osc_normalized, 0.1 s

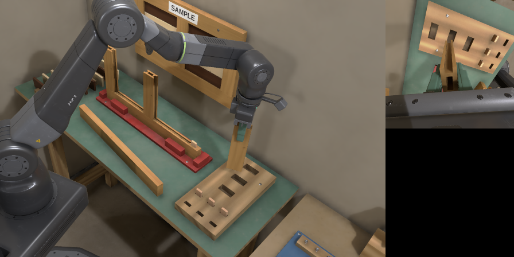R 439 -493 214, 0 0 -100, -100 -10 0, 22. Base. Camera -413 -644 973, 70 25 -66, 40 -91 8

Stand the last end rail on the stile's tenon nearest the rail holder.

[0.008, 0.053, 0.022, -0.001, -0.001, 0.224, 1.00, 0.000, 0.000, 0.000]
